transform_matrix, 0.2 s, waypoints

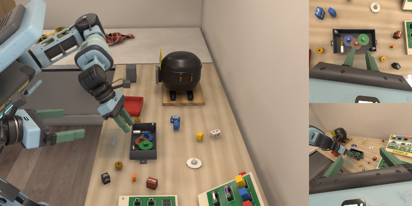R 444 -110 280, 66 69 -29, 73 -69 3, 110. L 529 149 93, 53 -5 -84, -9 -100 0, 32. Base. Camera 761 -724 742, -13 84 -53, 99 15 -1
right matrix: 0.181 0.726 0.663 0.444 0.229 -0.687 0.690 -0.110 0.956 0.027 -0.291 0.280; gripper: 0.110
left matrix: 0.841 -0.094 0.534 0.529 -0.078 -0.996 -0.054 0.149 0.536 0.004 -0.844 0.093; gripper: 0.032
base: 0.000 0.000 0.000

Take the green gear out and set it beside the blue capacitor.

left matrix: 0.797 -0.283 0.533 0.573 -0.231 -0.959 -0.163 0.140 0.558 0.007 -0.830 0.087
